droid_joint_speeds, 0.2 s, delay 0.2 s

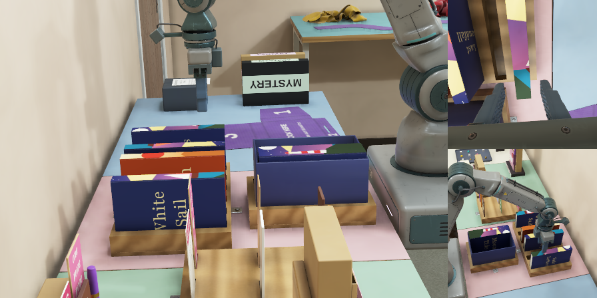R joints -8 18 -15 103 5 59 -11, 543 -38 990, 0 0 -100, 2 -100 0, 46. Torso joints 460. Camera 459 1358 1379, 3 -94 -33, -100 -2 -4

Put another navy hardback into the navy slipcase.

[0.03, 0.18, 0.02, -0.20, 0.04, 0.02, -0.01, 0.59, 0.000]
